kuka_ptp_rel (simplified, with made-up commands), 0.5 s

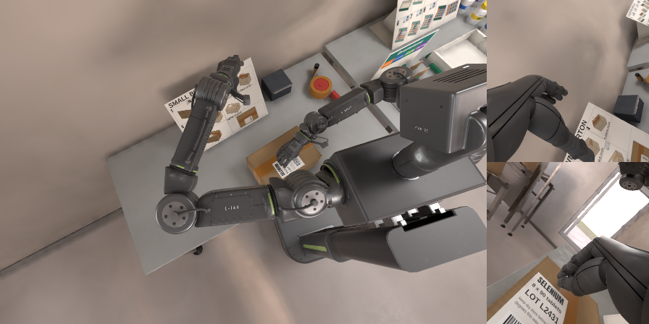R joints 65 14 -103 107 -78 25 134, 243 170 172, -21 37 -91, -39 82 42, 0, tips 12 35 104, 18 42 105, 3 41 105, -11 42 103, -23 44 92. L joints 126 85 -106 124 92 -49 14, 477 269 461, 30 -17 -94, -82 47 -34, 81, tips 13 10 103, 18 -89 104, 4 -89 105, -11 -90 102, -24 -88 86. Torso joints 810. Base. Camera 0 348 1061, 33 -2 -95, -29 -95 -8

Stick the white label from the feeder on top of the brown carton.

R: PTP_REL {A1 -3.60, A2 -2.44, A3 -1.38, A4 -4.87, A5 -1.30, A6 -0.45, A7 -1.92}
R: SET_thumb({thumb_x -1.4, thumb_y -10.5, thumb_z 4.1})
R: SET_index({index_x 0.9, index_y 6.5, index_z 2.5})
R: SET_middle({middle_x -0.7, middle_y 3.3, middle_z 1.4})
L: PTP_REL {A1 -0.05, A2 -0.09, A3 -0.04, A4 0.07, A5 -0.18, A6 0.06, A7 0.19}
